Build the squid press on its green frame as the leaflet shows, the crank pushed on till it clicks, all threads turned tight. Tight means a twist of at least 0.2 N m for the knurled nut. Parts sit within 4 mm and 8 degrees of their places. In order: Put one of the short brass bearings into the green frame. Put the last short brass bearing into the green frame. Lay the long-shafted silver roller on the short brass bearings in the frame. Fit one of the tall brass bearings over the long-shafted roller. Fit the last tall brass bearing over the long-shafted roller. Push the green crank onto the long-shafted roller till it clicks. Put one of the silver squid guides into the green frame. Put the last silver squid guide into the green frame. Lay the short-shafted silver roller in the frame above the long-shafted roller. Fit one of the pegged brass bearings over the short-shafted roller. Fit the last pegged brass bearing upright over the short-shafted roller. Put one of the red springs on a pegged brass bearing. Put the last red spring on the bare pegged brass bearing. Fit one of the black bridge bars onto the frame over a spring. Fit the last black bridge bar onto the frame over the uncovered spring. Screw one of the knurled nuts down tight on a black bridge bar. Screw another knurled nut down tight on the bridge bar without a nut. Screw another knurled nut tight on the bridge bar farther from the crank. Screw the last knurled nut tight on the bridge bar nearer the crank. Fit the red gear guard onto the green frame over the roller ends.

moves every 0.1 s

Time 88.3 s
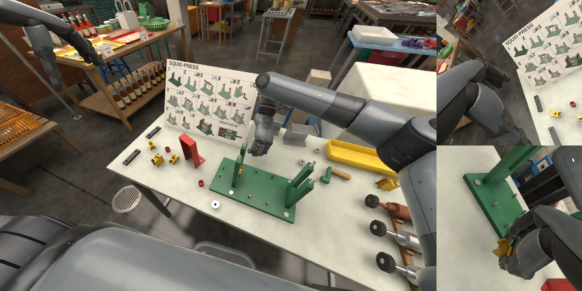C550 R540611338479598501494500400018t516531622i525565624m506566624r486561621e593549289 L418537341500600500475500403096t517513622i529394623m506393625r482393621e377550260 E514550

R500444500t502519494i499488496m500492498
R500444500r500499500e500474499
R500445500t503520494i499487496m500491497
R500445500
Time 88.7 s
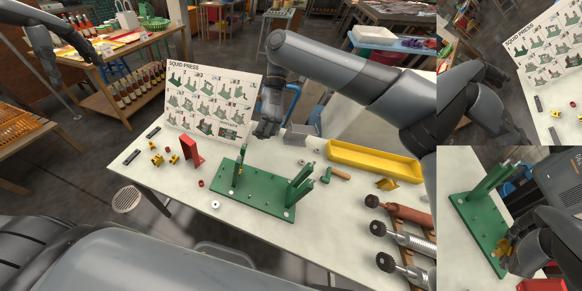C550 R540584338479598502494500400018t516531623i525565624m506566625r486560621e594538288 L418537341500600500475500403096t517513622i529394623m506393625r482393621e377550260 E514550

R500448499e495476499
R500456500e493472498
R500468500e493473497
R500481500e495480497
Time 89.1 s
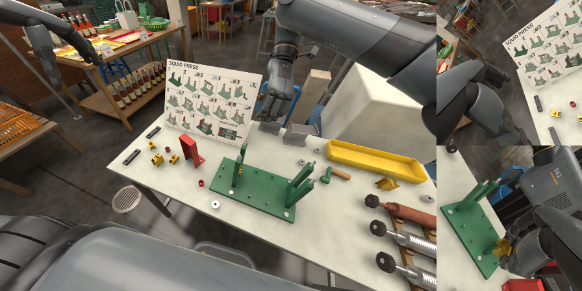C550 R540567338479598501494500400018t516531623i525565624m506566625r486560621e591527287 L418537341500600500475500403096t517513622i529394623m506393625r482393621e377550260 E514550

R500492500
hold
hold
hold
B500500499
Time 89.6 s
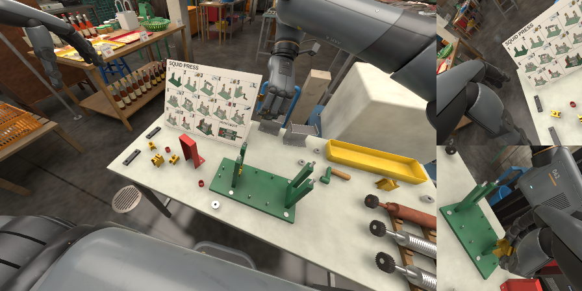C550 R540567338479598501494500400018t516531623i525565624m506566625r486560621e591525287 L418537341500600500475500403096t517513622i529394623m506393625r482393621e377550260 E514550

B496500491
B490500477
R502499498 L501499499 B483501459
B478501444
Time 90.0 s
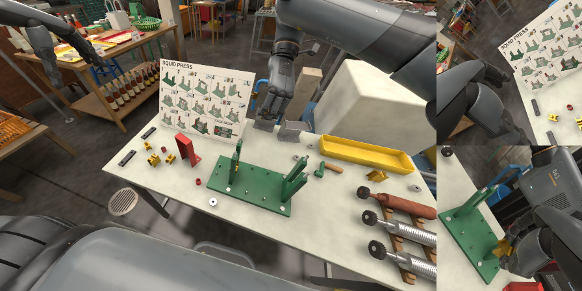C550 R540567338479598501494500400018t516531623i525565624m506566625r486560621e591525286 L418538341500600500475500403096t517513622i529394623m506393625r482393621e378550259 E514550

L503498498 B474502435
L502499499 B471502431
R500500500 B471502431
B472502436
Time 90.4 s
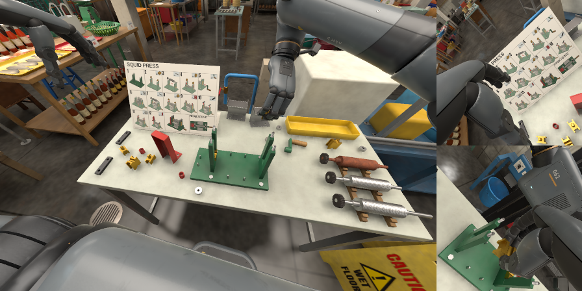C550 R540567338479598501494500400018t516531623i525565624m506566625r486560621e591525287 L418537341500600500475500403096t517513622i529394623m506393625r482393621e377550260 E514550

B476501443
B481501456
R499500501 B487501470
R498500501 L498501501 B494500486
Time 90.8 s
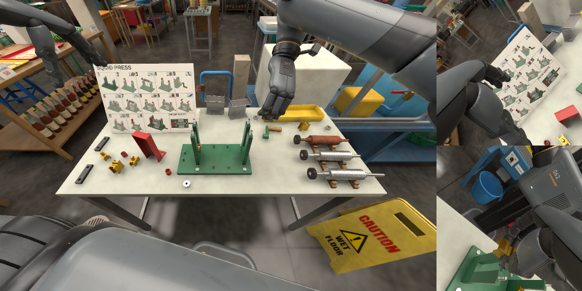C550 R540567338478598501494500400018t516531623i525565624m506566625r486560621e591525287 L418537341500600500475500403096t517513622i529394623m506393625r482393621e377550260 E514550

R497500501
R498500502 L498501501
Rt504520493
hold
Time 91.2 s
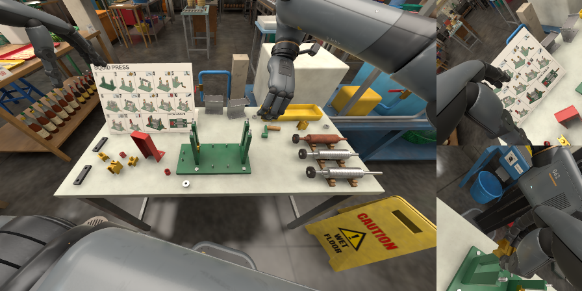C550 R540567338479598501494500400018t516531623i525565624m506566625r486560621e591525287 L418537341500600500475500403096t517513622i529394623m506393625r482393621e378550259 E514550

hold
hold
hold
R499500500500503500500 B500500500
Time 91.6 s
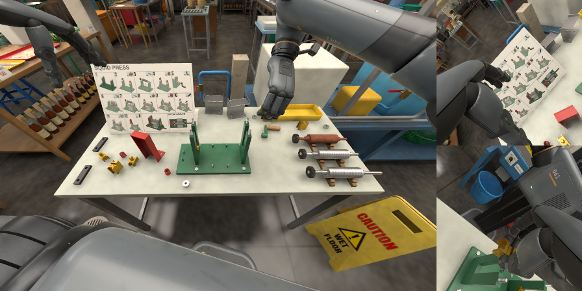C550 R540567338479598501494500400018t517531623i525565624m506566625r486560621e591525287 L418537341500600500475500403096t517513622i529394623m506393625r482393621e377550260 E514550

R498500499500507500500
R497500499500512500500
R496500499500515500500
R495500499500517500500
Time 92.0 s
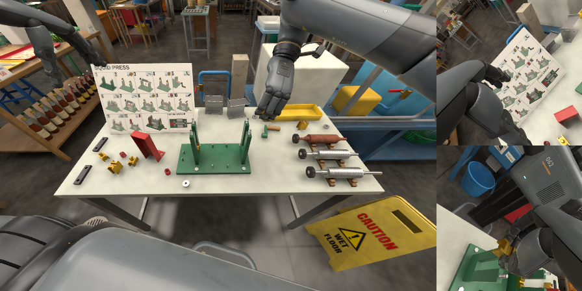C550 R539567338480598505478500402018t517531623i525565624m506566625r486560621e593525286 L418537341500600500475500403096t517513622i529394623m506393625r482393621e377550260 E514550

R494500499500517500500e510496492
R495500499500518500500e511495491
R495500498500518501500e512495490
R495500498500518501500
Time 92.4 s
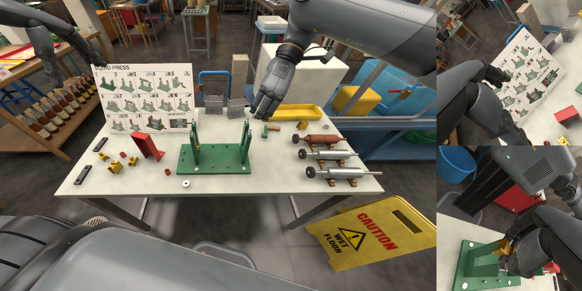C550 R536567337481598510453500412018t517531623i525565624m506566625r486560621e598524282 L418537341500600500475500403096t517513622i529394623m506393625r482393621e377550260 E514550

R495500499500517500500
R494500499500517500500
R494500499500518500500
R495500499500518500500
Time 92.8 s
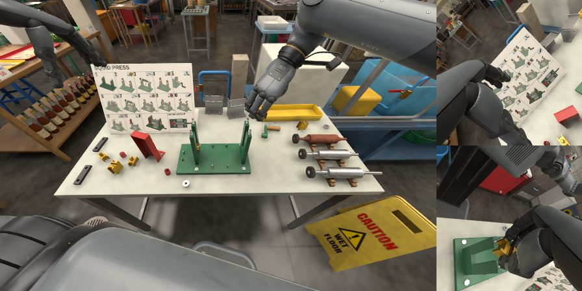C550 R534568337485598514431500427018t517531623i525565624m506566625r486560621e602523278 L418537341500600500475500403096t517513622i529394623m506393625r482393621e377550260 E514550

R495500499500518501500e509493488
R495500499500518501500
R495500499500518500500
R495501499500517500500
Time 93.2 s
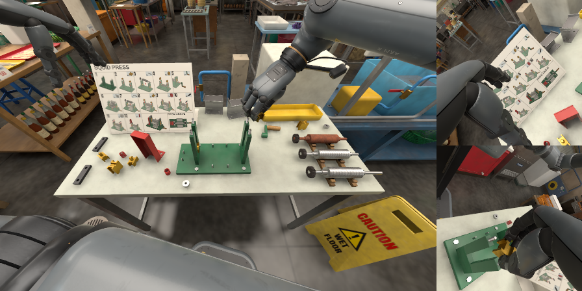C550 R532568337489598517416500446018t517531623i525565624m506566625r486560621e606520273 L418537341500600500475500403096t517513622i529394623m506393625r482393621e377550260 E514550

R495501499500517500500
R496501500501518500500
R496501499501518500500e506490487
R496501499500517501500e504489488
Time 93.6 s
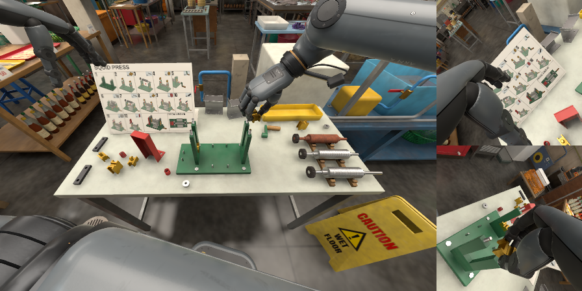C550 R530569337495598520404500473018t517531623i525565624m506566625r486560621e609517268 L418537341500600500475500403096t517513622i529394623m506393625r482393621e377550260 E514550

R496502499500517501500
R495505499500516500500
R494507499500513500500
R495511500500508500500
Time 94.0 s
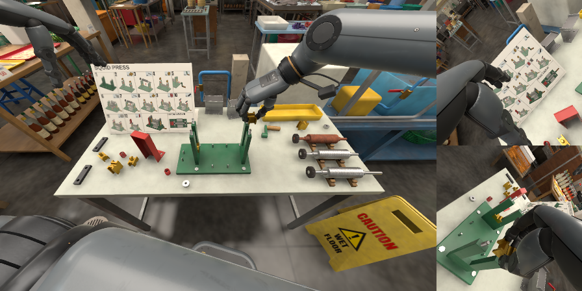C550 R528570337499598521400500494018t517531623i525565624m506566625r486560621e610514264 L418537341500600500475500403096t517513622i529394623m506393625r482393621e377550260 E514550

R497515500
R498511500
hold
hold
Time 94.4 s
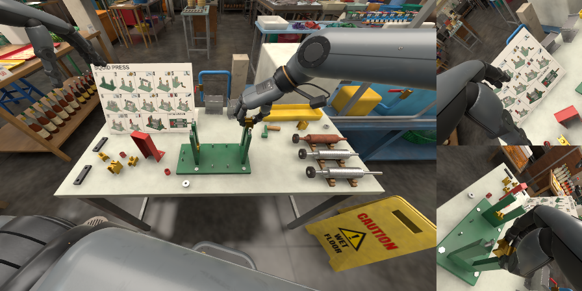C550 R527575337500598520400500499018t517531623i525565624m506566625r486560621e610514265 L418537341500600500475500403096t517513622i529394623m506393625r482393621e377550260 E514550

R500499499
hold
hold
R501504500501499500500
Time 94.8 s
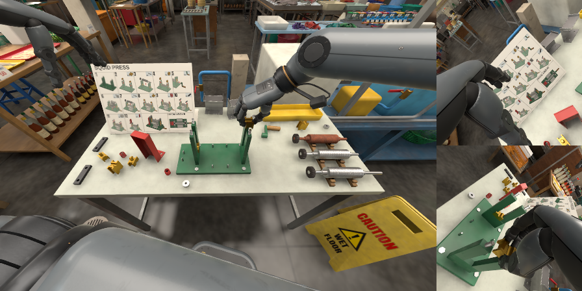C550 R527575337500598521400500499018t517531623i525565624m506566625r486560621e610514265 L418537341500600500475500403096t517513622i529394623m506393625r482393621e377550260 E514550

R501507500502499501500
R501508499
R501506499e500499500
R500505500
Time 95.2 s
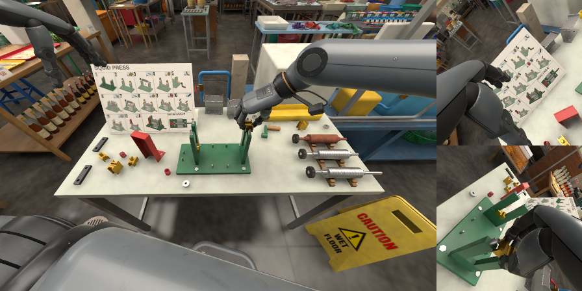C550 R527578337499597522400499498018t517531623i525565624m506566625r486560621e610515265 L418537341500600500475500403096t517513622i529394623m506393625r482393621e377550260 E514550

R500505500
hold
hold
hold
hold
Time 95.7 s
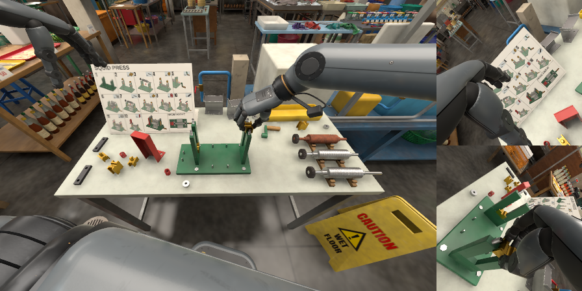C550 R527580337499597522400499498018t517531623i525565624m506566625r486560621e610516265 L418537341500600500475500403096t517513622i529394623m506393625r482393621e377550260 E514550

R499509500
R500518500498500499500
R500517502492500499500
R500510503486500500500
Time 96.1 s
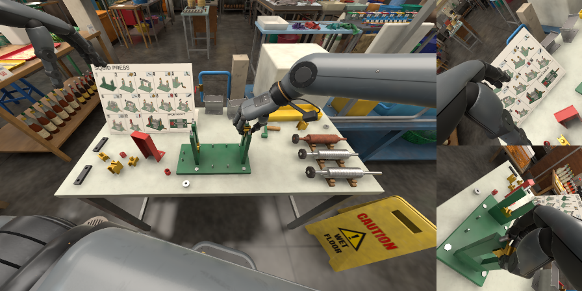C550 R527585337500598517400500498018t517531623i525565624m506566625r486561621e609518268 L418537341500600500475500403096t517513622i529394623m506393625r482393621e377550260 E514550

R500507503482500500500t502520493i499488496m500491496r500496499e487509520
R500506503481500500500e484509521
R500507504481500499500
R501508504481500499500
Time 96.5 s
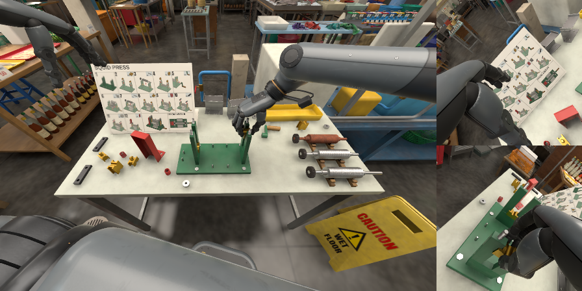C550 R527587337499600494400499498018t517531623i525565624m506565624r486560621e603522277 L418537341500600500475500403096t517513622i529394623m506393625r482393621e377550260 E514550

R501509504480500500500
R501511503480500500500e484526521
R501511503480500499500e485534520
R501511503480500499500e482532519
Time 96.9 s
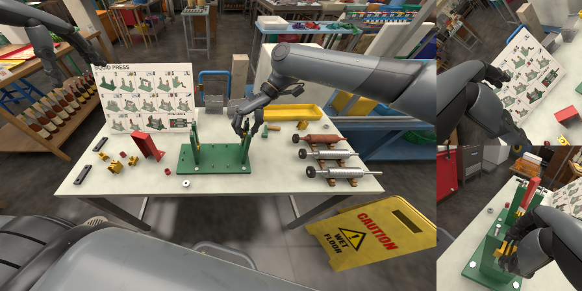C550 R527590338500593463400499497018t517530623i525565624m506565623r486559621e597533286 L418537341500600500475500403096t517513622i529394623m506393625r482393621e377550260 E514550

R501511503481501499500e480530518
R501512503481501499500e478528515
R501512503480500499500
R501514502481500499500m500493499
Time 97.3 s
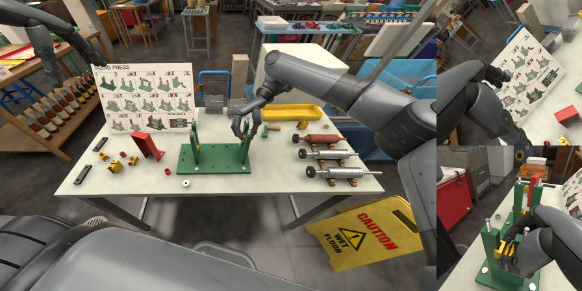C550 R527593338500581441400499498018t517530623i525565624m506565623r486559621e587544293 L418537341500600500475500403096t517513622i529394623m506393625r482393621e377550260 E514550

R501525501488500499500
R501534500
R501530500
R501520500
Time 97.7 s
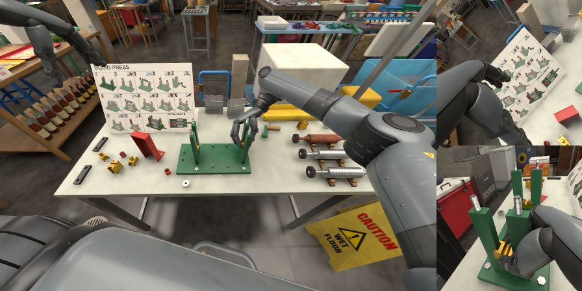C550 R527603338501572430400499498018t517531623i525565624m506565624r486560621e580552295 L418537341500600500475500403096t517513622i529394623m506393625r482393621e377550260 E514550

R501511500
hold
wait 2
R500500500500500500500
hold
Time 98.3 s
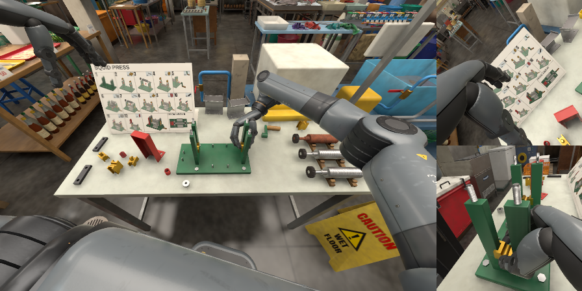C550 R527606338501572430400499497018t517530623i525565624m506565624r486559621e579553295 L418537341500600500475500403096t517513622i529394623m506393625r482393621e377550260 E514550

hold
hold
R500500500500500500500
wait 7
Rt501517495i499491498m500494498
Rt500507498i500496499m500498499r500499500
Rt500499500i500501500m500501500r500501500
Rt500499500m500501500r500501500
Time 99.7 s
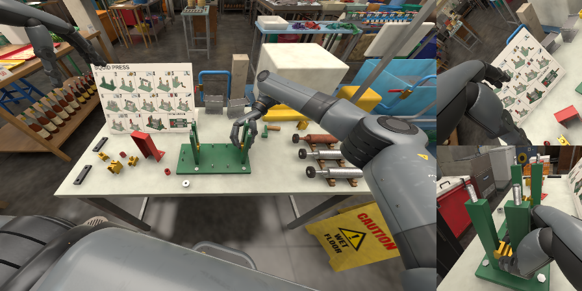C550 R527606338501572431400499497021t516529623i525566625m506566624r486560621e580553295 L418537341500600500475500403096t517513622i529394623m506393625r482393621e377550260 E514550

Rt500499500i500502500m500502500r500502500
Rt500498500i500502500m500502500r500503500
Rt500495500i500504500m500504500r499506500
Rt500495500r499509500
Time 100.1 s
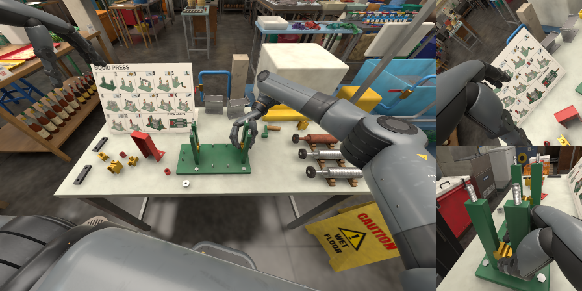C550 R527606338501572431400499497028t516525623i526570625m506569625r486565621e579553295 L418537341500600500475500403096t517513622i529394623m506393625r482393621e377550260 E514550

Ri500502500
hold
R500499500r500502500
R501492500500500499500
